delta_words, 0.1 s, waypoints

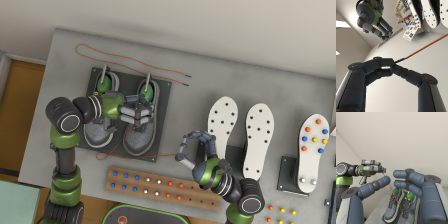R 38 1007 75, -48 1 88, 79 43 43, 5, tips 0 -12 129, 12 11 130, -12 10 131. L -50 999 140, 99 2 -10, 5 76 65, 0, tips 0 5 128, 12 -5 131, -12 -5 130. Base. Camera 1452, -1 99 13, 100 1 0

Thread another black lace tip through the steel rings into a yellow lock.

R left 19 up 56 away 10 tipnear 12 ccw 18 tipleft 20 open 1t500501500i500499500m500500500 L right 15 up 67 near 1 cw 2t500499500i500502499m500501499 B499500500
